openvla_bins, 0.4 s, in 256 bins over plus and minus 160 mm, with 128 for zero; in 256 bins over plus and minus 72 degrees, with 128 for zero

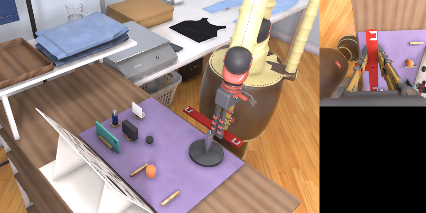R 218 77 1117, -5 77 63, -73 41 -56, 35. Camera 1741, 5 -78 -62

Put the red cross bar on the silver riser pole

129 129 131 128 128 128 49
